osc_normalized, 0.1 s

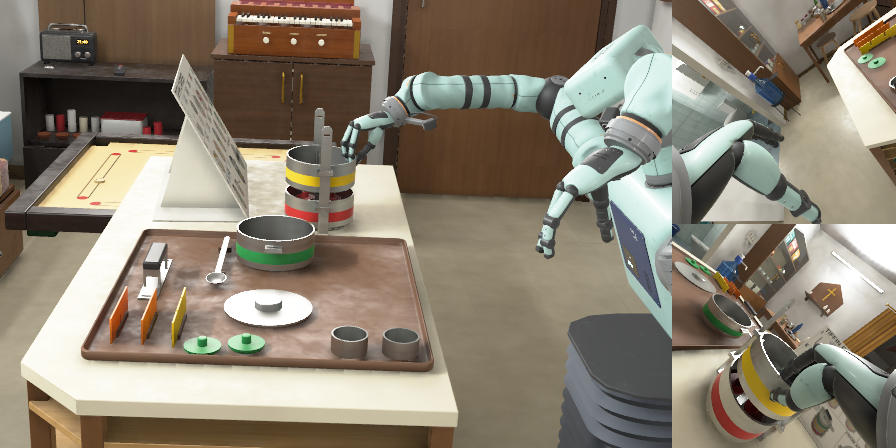R 613 -412 126, 34 14 -93, 86 35 36, 0, tips 12 33 104, 20 44 106, 5 44 105. L 387 429 268, 0 0 -100, -87 -50 0, 81, tips 13 10 103, 18 -89 104, 3 -90 105. Base. Camera 700 1485 640, -3 -95 -33, -100 1 5

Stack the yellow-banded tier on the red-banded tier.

[0.000, 0.003, -0.031, -0.004, -0.003, -0.002, 1.00, 0.000, 0.000, 0.000, 0.000, 0.000, 0.000, 0.000, 0.000, 0.000, 0.000, 0.000, 0.000, 0.000, 0.000, 0.000, -1.00, 0.000, 0.000, 0.000, 0.000, 0.000, 0.000, 0.000, 0.000, 0.000, 0.000, 0.000, 0.000]
